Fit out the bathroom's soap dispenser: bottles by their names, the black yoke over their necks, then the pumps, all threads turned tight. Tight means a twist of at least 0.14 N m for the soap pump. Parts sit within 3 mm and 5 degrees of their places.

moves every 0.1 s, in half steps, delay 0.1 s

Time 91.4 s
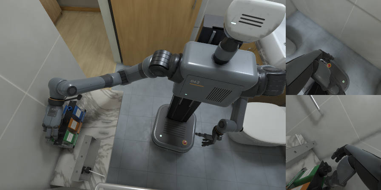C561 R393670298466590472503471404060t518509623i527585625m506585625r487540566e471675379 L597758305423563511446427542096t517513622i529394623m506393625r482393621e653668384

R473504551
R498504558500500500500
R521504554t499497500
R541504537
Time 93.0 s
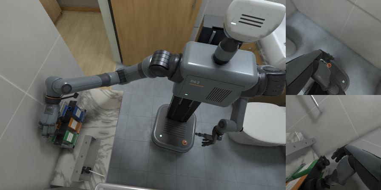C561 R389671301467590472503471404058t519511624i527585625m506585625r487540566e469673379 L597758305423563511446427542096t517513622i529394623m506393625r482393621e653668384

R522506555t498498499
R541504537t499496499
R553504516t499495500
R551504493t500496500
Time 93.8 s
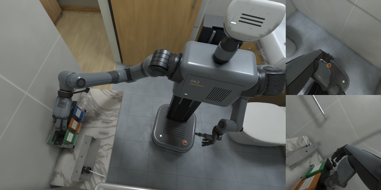C561 R401671308466590472503471404063t515505623i527585625m506585625r487540566e479678386 L597758305423563511446427542096t517513622i529394623m506393625r482393621e653668383

R495498511501502494500t503502501i500497500m500497500
R486502518506508484500t502508501
R478506518511512475500t501515500i500494500m500494499r500500497
R473510517516516464500t501524497i499490499m500490498
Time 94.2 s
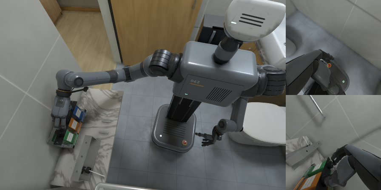C561 R400671310472593475498474404056t517509624i527582625m506582625r487540566e477677386 L597758305423563511446427542096t517513622i529394623m506393625r482393621e653668383

R469512515518518460500t501524496i499487499m500488498r500500497
R475510510515516467500t500496500i500498500m500498501r500500503
R485508506511512477500t499489502
R492504503505506487500t499486502
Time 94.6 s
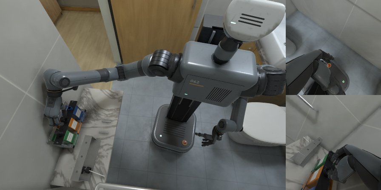C561 R395673314493599487482486402027t518529622i526571624m506572623r487540564e468670383 L597758305423563511446427542096t517513622i529394623m506393625r482393621e653668384

R497504502t500496500
hold
R500502500500502500500t500501500
hold
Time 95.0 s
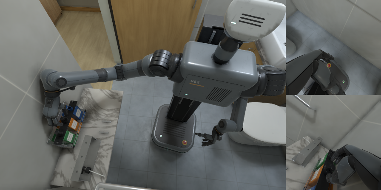C561 R394674314499599490479490403042t517517623i526575624m506576625r487541567e466668382 L597758305423563511446427542096t517513622i529394623m506393625r482393621e653668384

hold
R500514500i500501500
R501526502t500505499i500498500m500497499r500500499
R500532503t500502500i500499500m500498500
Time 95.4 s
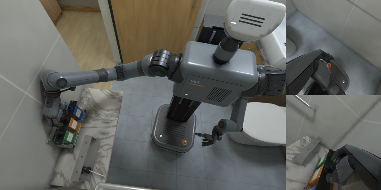C561 R394675314499599490478490403042t517517623i526576624m506575625r487541567e466668382 L597758305423563511446427542096t517513622i529394623m506393625r482393621e653668383

R498528501501500502500t500507500i499493500m500493500
R500518500t500510500i499489500m500489500
Rt500504500i500498500m500498500
Rt501514497i500495499m500494498r500500498
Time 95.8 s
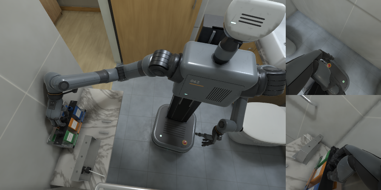C561 R394680314498600490478490403027t517525623i525568625m506568625r487541566e468670383 L597758305423563511446427542096t517513622i529394623m506393625r482393621e653668383

R500502500500502500500t503525492i499490497m500490495r500500497
R500502500500514500500t503527491i499487497m500487495r500500497
R502500499500528500500t503527491i499485496m500485495r500500497
R500500497500544500500r500500497
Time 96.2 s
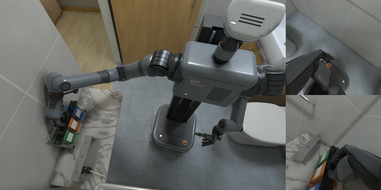C561 R394680315498600491471490405024t516528623i525568624m506568624r487541563e469671383 L597758305423563511446427542096t517513622i529394623m506393625r482393621e653668383

R500502497500558500500m500485494r500500497
R502502499500564500500i499488496m500486494r500500497
R500502497500564500500t507525492i499489497
R500502497500566500500i499490497m500486495r500501498
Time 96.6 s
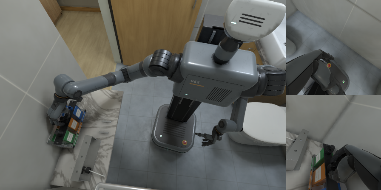C561 R394680314494600493435491425023t512527623i525566624m506568624r487541559e474675384 L597758305423563511446427542096t517513622i529394623m506393625r482393621e653668384

R499500498500564500500t510524492m500487495r500501498
R499500498500552500500t510523493i499491498
R499500498498538501500m500488495r500501499
R499500498500522503500t511522493i499492497m500489495
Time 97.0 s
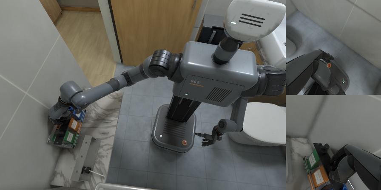C561 R394680314491600496410491457023t511527623i525565624m506567625r487542557e476679380 L597758305423563511446427542096t517513622i529394623m506393625r482393621e653668384

Rt513521494i499493498
Rm500489496
Rt514521494i499494498
Rt510516496i499495499m500492497
R498500501500496500500t503506499i500498499m500497499
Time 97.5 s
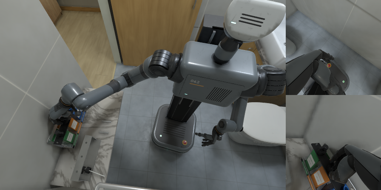C561 R394680314490599497408490461023t512527623i525565624m506568625r486542557e477680379 L597758305423563511446427542096t517513622i529394623m506393625r482393621e653668384

R498498501500488500500t499500500i500501500m500501500
R498498501500484500500t499499500
R500496503500484500500t500499500i500502500m500502500
R501488502500488500500t500498500i500502500m500502500
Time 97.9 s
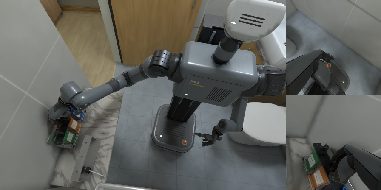C561 R394679314491600497411490456026t511525623i525567624m506569625r486542557e476679380 L597758305423563511446427542096t517513622i529394623m506393625r482393621e653668383

R503478500499492498500t501494500i501505500m500505500r500499502
R500466500499492498500t504493500i501506500r500499505
R500456500500492500500t505496500r500498506
R500460500500494500500r500499506
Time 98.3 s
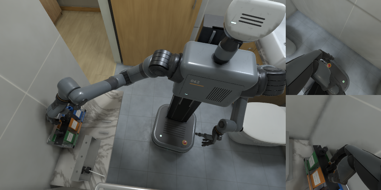C561 R394674314492600495415491448037t512519623i526572624m506573625r487541559e474677380 L597758305423563511446427542096t517513622i529394623m506393625r482393621e653668383

R503472498500494500500t502501500r500499505
R512484489500496503500
R526494474500498507500r500500502
R545500450502496513500
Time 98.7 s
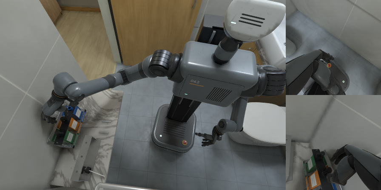C561 R395667313491599495418490444039t516519623i526574624m506574625r487540566e471675380 L597758305423563511446427542096t517513622i529394623m506393625r482393621e653668383

R561506431504492516500
R568516419506486523500
R567528415509480526500
R563544416510476527500
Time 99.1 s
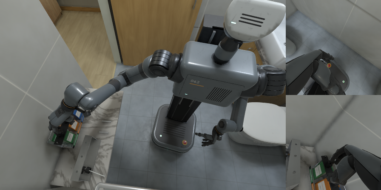C561 R406668300479598497423481439039t516519623i526574624m506574625r487540567e474677379 L597758305423563511446427542096t517513622i529394623m506393625r482393621e653668384

R557554422513476528500
R558562426517478530500
R559566428521480532500
R557568429525484534500
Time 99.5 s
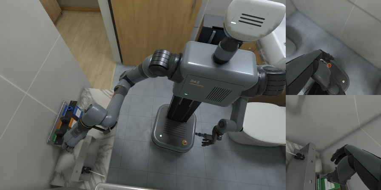C561 R417677285461592501438474426039t516519623i526574624m506574625r487540567e476679378 L597758305423563511446427542096t517513622i529394623m506393625r482393621e653668384

R555570429529488533500
R549574428531492532500
R542580428531496529500
R523584432526498523500
